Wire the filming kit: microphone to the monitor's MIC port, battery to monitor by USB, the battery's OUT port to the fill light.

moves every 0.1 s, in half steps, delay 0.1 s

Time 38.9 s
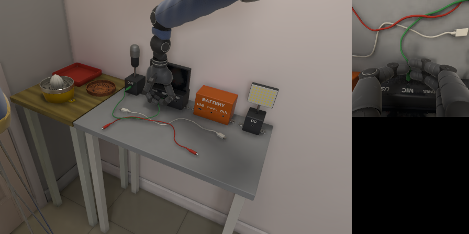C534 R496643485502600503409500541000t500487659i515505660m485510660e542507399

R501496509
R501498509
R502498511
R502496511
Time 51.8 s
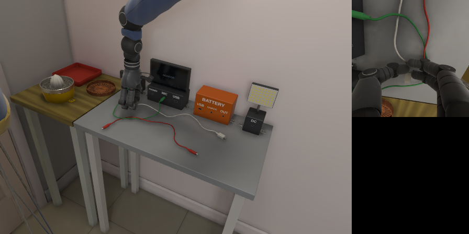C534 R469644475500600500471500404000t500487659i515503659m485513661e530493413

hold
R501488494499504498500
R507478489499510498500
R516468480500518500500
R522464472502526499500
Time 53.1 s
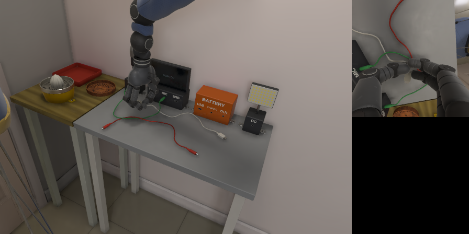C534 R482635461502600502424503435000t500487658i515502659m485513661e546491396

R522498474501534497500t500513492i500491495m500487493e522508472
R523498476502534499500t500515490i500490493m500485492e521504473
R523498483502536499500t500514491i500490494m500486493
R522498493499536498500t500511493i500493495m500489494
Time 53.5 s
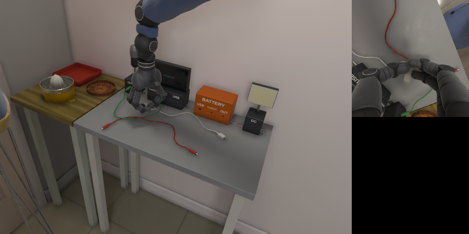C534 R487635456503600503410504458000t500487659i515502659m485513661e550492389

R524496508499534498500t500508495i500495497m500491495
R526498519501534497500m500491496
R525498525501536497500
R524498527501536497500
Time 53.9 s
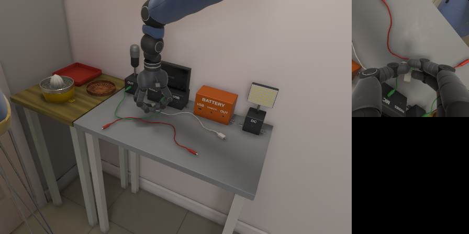C534 R494635458505600502402505483000t500487659i515502659m485513661e551495388

R527498528501534497500e496510505
R527498528501534497500e496510505
R525502529501532497500e494512509
R523508528501530497500e494516509
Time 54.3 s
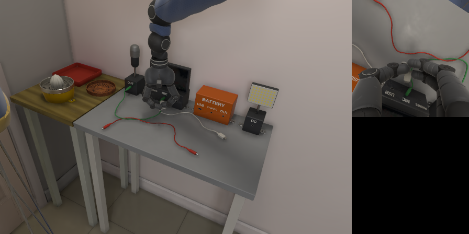C534 R500635464507600500401506510000t500487659i515502659m485513661e550497390

R521512529502526499500e492522510
R519520530502520499500e488528515
R518526529501516497500e486528516
R515528524499512498500e486528516
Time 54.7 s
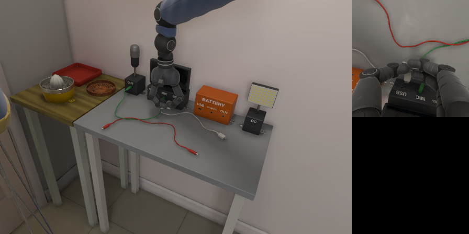C534 R505639471507600499404507528000t500487659i515502659m485513661e548501393

R511518517502508499500e492516510
R505510511502504499500e494512506
hold
hold
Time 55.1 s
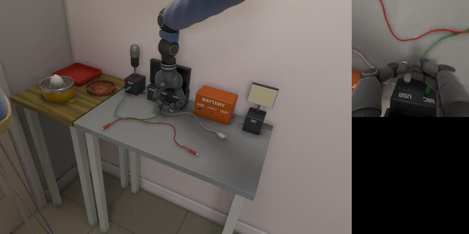C534 R508643474507600499406507533000t500487659i515502659m485513661e547503394

R497500499
hold
hold
R498496504
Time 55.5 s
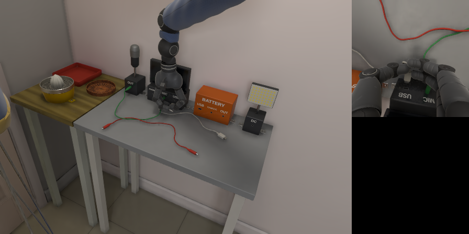C534 R508644475508600499406507533000t500487659i515502659m485513661e546504394

R499496506502500499500
R500496507503500498500
R501496509503498498500
R501496509504498500500
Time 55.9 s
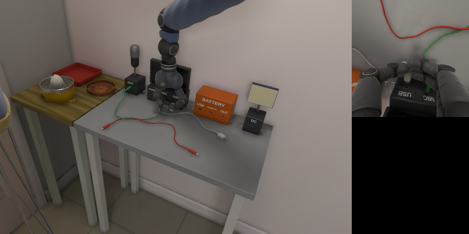C534 R508643476508600500406508533000t500487659i515502659m485513661e546503394

R503498508
R502498506502500499500
R500498507
R500496507
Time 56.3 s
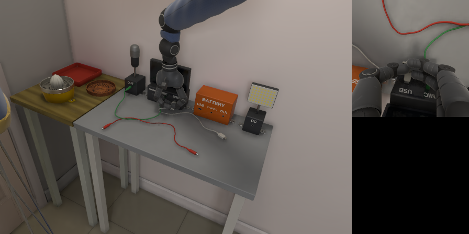C534 R509643478508600502406507532000t500487659i515502659m485513661e547504394

R500496507
R500498507
R502498506
R503498508t500509495i500495497
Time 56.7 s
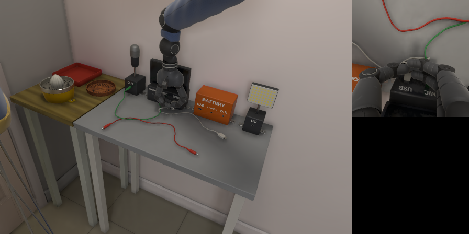C534 R509643479509600502406507533000t500487659i515502659m485513661e546504395

R504498510t500511493i500494496m500489494
R503496512t500512492i500492495m500488493
R504496514t500514492i500491495m500486493
R505496516t500515490i500490494m500485492
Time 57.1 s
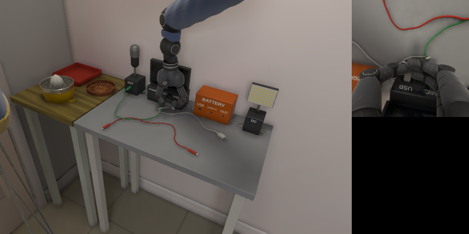C534 R510643480508600502406507533000t500487659i515502659m485513661e545504395

R504498514t500517489i500489493m500484491
R504496514i500488493
R497498499
R497498499
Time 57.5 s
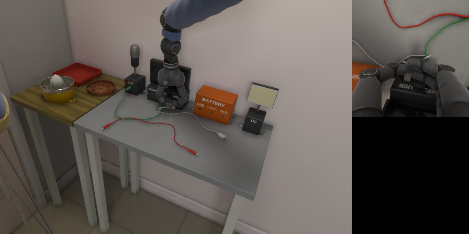C534 R510643481509600502406507533000t500487659i515502659m485513661e545504395

hold
hold
hold
hold
hold
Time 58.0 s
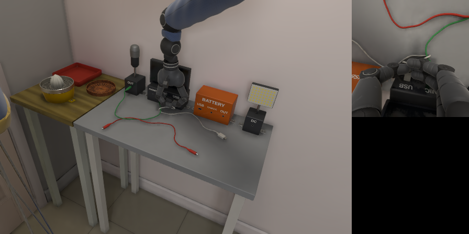C534 R510643481509600502406507533000t500487659i515501659m485512661e545504395

R496496498
hold
Rt500516489i500489493
Rt500514490i500490494m500486492
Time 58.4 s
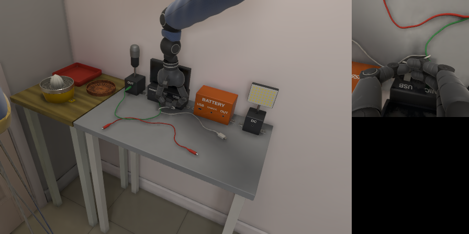C534 R510643481509600502406507533000t500487659i515501659m485512661e546504395

Rt500512493i500493496m500488494
Rt500514492i500491495m500487493
Rt500515490i500490494m500485492
Ri500490493
R497498499t500508493i500498496m500492494
Rt500496497i500513499m500504497
Rt500486499i500521500m500512498
Rt500484500i500520501m500514499
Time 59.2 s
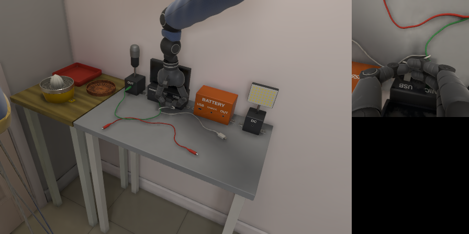C534 R510643481509600502406507533002t500486657i515507658m485514660e545504395

Rt500486502i500516502m500512501
Rt500495501m500510501
Rm500508502
Rt500501500m500507502
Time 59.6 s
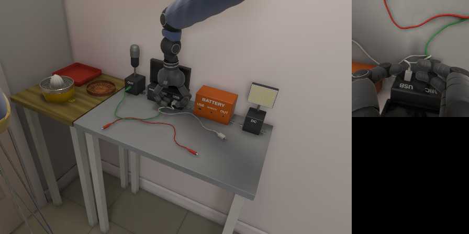C534 R510643480508600503406507533032t500471659i515526660m485525659e546504395

hold
Rm500505502
R494494499
R492486495m500503502
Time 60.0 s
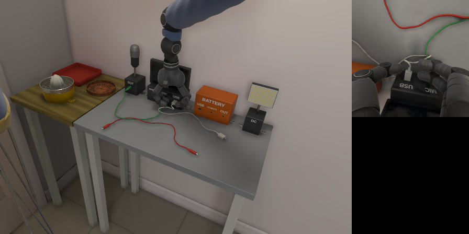C534 R510643480508600503406507532034t500472659i515527660m485530661e546504395

R490472485500500500500m500499500
R495460473499500503500m500496499
R510462463501496509500m500496499
R533470458502492515500m500497499
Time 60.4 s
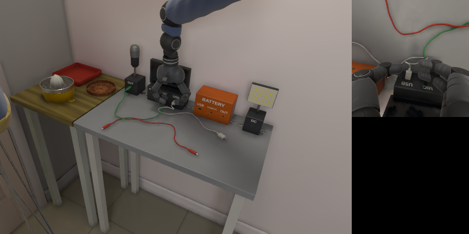C534 R510636475505600503405504531033t500472659i515527660m485528661e551500388

R564486459501490521500e550494419
R586500464502488525500e547500416
R592508470502488525500
R586514474502490522500
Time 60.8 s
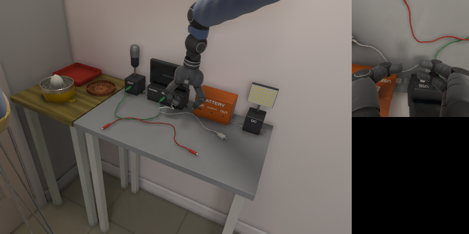C534 R524635468490599504403490524033t500472659i515527660m485527660e559498375

R561522481501492516500
R541526486499494510500
R517522494500496504500
R503516498
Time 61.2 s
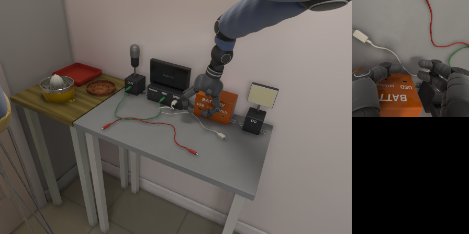C534 R537640464479598504404478518033t500472659i515527660m485527660e563502366

R497508499
hold
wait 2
Rt500492501i500509502m500509502
R497498499t500489507i500515512m500515512
